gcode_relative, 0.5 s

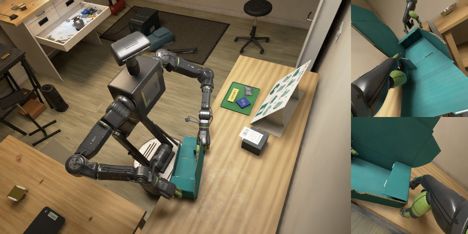R 409 -381 929, 5 12 -99, 100 7 6, 68, tips 15 5 124, 22 88 125, 6 89 125, -10 40 65, -21 39 59. L 425 -80 857, 12 -36 -93, -33 87 -37, 0, tips 22 -86 80, 25 -141 99, 6 -40 64, -10 -38 58, -22 -38 54. Base. Camera 751 -705 2138, -36 49 -79, 87 47 -11

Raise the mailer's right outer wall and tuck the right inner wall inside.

T1 G91 G1 X1.1 Y-2.9 Z-0.1 A0.8 B0.4 C4.8 S71.3
T1 M100 (thumb) -0.2 -1.7 0.0
T1 M100 (index) 2.1 2.5 0.0
